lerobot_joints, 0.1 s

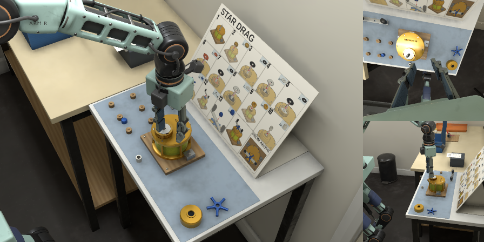R joints -11 29 -23 95 13 58 -36, 536 -59 950, 0 0 -100, 33 -94 0, 50. Torso joints 310. Base. Camera 116 -679 1857, 38 52 -76, 81 -58 1
{"j1.pos": -10.8, "j2.pos": 28.9, "j3.pos": -23.3, "j4.pos": 95.3, "j5.pos": 13.2, "j6.pos": 58.3, "j7.pos": -36.5, "grip.pos": 36, "t1.pos": 310.1, "forward.pos": 0.0, "left.pos": 0.0, "turn_left.pos": 0.0}

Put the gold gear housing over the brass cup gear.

{"j1.pos": -5.3, "j2.pos": 30.0, "j3.pos": -23.8, "j4.pos": 98.1, "j5.pos": 14.4, "j6.pos": 54.8, "j7.pos": -43.6, "grip.pos": 52, "t1.pos": 309.8, "forward.pos": 0.0, "left.pos": -0.1, "turn_left.pos": 0.0}
